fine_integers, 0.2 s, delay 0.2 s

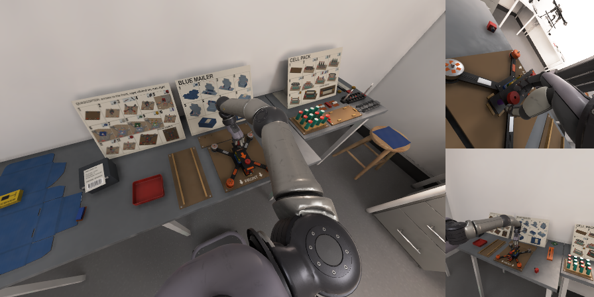R 509 -264 72, 0 0 -100, -97 -23 0, 31, tips 13 17 104, 20 61 106, 5 61 105, -8 34 55. Base. Head -22 55. Camera 119 -29 666, 53 -21 -82, -38 -93 0
50878,-26375,7224,24603,-19468,7,3113,1268,1745,10429,1961,6136,10571,489,6101,10520,-823,3372,5517,0,0,0,-3847,9614

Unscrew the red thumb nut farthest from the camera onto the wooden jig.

50873,-26378,7234,14541,-27815,-10,1841,1273,2311,10430,1962,5189,10477,488,5404,10523,-828,3422,5461,8,11,-1,-3845,9613
